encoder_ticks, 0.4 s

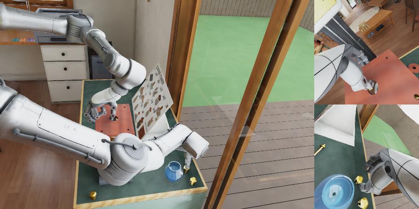R joints 48 32 -57 52 78 -36 -25, 766 -251 67, 0 0 -100, 76 65 0, 41, tips 14 22 134, 26 79 135, 7 79 136, -11 43 71. L joints 78 17 -76 94 113 -99 -106, 451 -56 284, 0 0 -100, 94 -35 0, 48, tips 13 -18 134, 26 -82 135, 7 -83 135, -11 -47 60. Torso joints 923. Base. Camera 205 -751 866, 48 67 -57, 84 -53 9
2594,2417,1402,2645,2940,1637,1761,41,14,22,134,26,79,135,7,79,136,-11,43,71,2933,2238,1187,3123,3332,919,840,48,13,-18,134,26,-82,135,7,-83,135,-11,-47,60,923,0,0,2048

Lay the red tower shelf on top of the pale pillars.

2594,2417,1403,2645,2940,1637,1761,41,14,22,134,26,79,135,7,79,136,-11,43,72,2924,2238,1179,3129,3312,931,839,34,14,-49,126,24,-68,132,6,-68,131,-11,-47,60,923,0,0,2048
